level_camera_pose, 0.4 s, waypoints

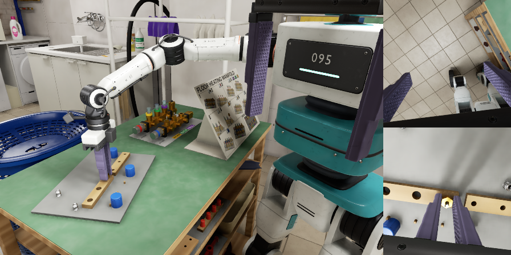R -271 488 727, 0 100 0, 14 0 99, 20. L 125 121 288, 0 100 0, -55 0 83, 128. Base. Camera 1328, 0 41 91, 100 -1 0
R432622432500600500514500599020 L531530322500600500445500583128 B500500500

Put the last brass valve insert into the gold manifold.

R436610441500600500525500597013
